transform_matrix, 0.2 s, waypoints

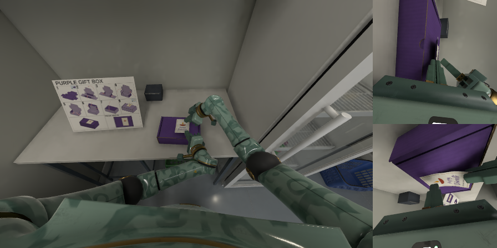R 550 45 964, 18 59 -79, -98 16 -11, 0. L 472 36 950, 85 45 -27, 35 -11 93, 0. Base. Head 5 52. Camera 106 7 1493, 62 6 -78, 9 -100 0
right matrix: -0.060 -0.981 0.182 0.550 -0.794 0.157 0.587 0.045 -0.605 -0.110 -0.789 0.964; gripper: 0.000
left matrix: -0.391 0.345 0.853 0.472 0.887 -0.105 0.449 0.036 0.245 0.933 -0.265 0.950; gripper: 0.000
base: 0.000 0.000 0.000
head: 0.089 0.901

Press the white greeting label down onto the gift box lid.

right matrix: -0.052 -0.982 0.184 0.550 -0.798 0.151 0.583 0.050 -0.600 -0.117 -0.791 0.954
left matrix: -0.393 0.350 0.850 0.472 0.887 -0.098 0.451 0.036 0.241 0.932 -0.272 0.946; gripper: 0.003
base: -0.001 0.000 0.000
head: 0.091 0.901
